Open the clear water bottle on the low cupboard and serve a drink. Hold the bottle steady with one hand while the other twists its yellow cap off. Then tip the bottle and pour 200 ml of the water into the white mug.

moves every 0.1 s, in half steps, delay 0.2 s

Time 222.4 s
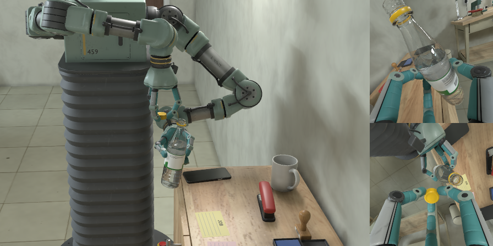C522 R484639606500600500560500420026t500479646i520510646m482510645e414569610 L502672606517511402405476480042t500547647i508483640m490483641e557643677

L584492508496490543500
L584492508496490543500
L584496508496490543500
L584498508496490543500e540434534
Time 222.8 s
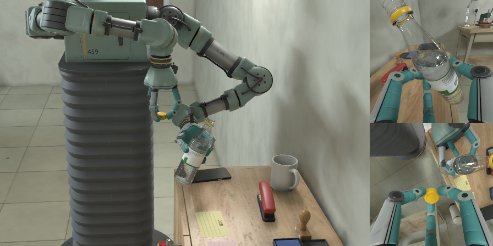C522 R484639606500600500560500420026t500479645i519511646m482510645e414569610 L519671607520514403417449476042t500547647i508483640m490482641e565634684

L584500508497490541500t500473493i498514497m503513496e535434530
L585502509497490541500
R496496502 L584504508497490541500
L579506507497492541500
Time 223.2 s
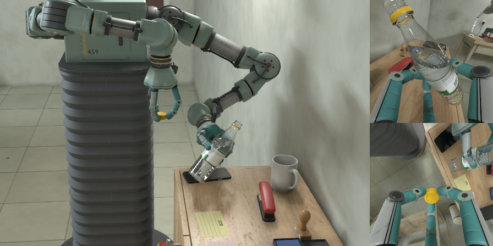C522 R484639606500600500560500420026t500479645i519511646m482510645e414569610 L532672608521517404431433473042t500547647i508482640m490482641e571623690

L574506508496492538500t500474494i499514497m502513497
L562504508498492532500
L550504507497494527500t500475494i500513497m501513497
L536502504499496519500
